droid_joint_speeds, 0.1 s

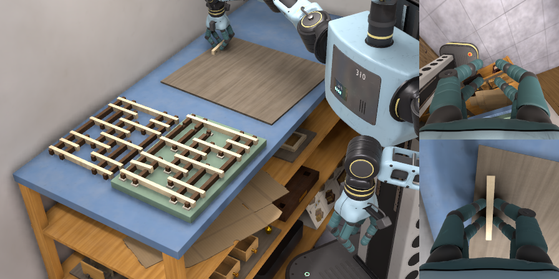R joints 63 102 -100 39 -65 70 -13, 110 -811 826, -10 -9 -99, -61 79 -1, 9, tips 18 -11 132, 19 14 131, -19 13 131, -19 -13 131. L joints 72 91 -62 132 -83 97 45, 342 331 945, 1 -1 -100, 100 6 1, 20, tips 19 18 131, 19 -18 131, -19 -18 131, -19 18 131. Torso joints 626. Base. Camera 956 1053 1911, -31 -74 -60, -90 42 -6

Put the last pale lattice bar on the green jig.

[0.00, 0.00, 0.00, 0.00, 0.00, 0.00, 0.00, 0.96, 0.000, 0.042, -0.015, 0.000, -0.061, -0.015, 0.000, 0.007, -0.018, 0.000, -0.005, -0.018, 0.00, 0.00, 0.00, 0.00, 0.00, 0.00, 0.00, 0.82, 0.000, 0.000, 0.000, 0.000, 0.000, 0.000, 0.000, 0.000, 0.000, 0.000, 0.000, 0.000, 0.000, 0.000, 0.000, 0.00]
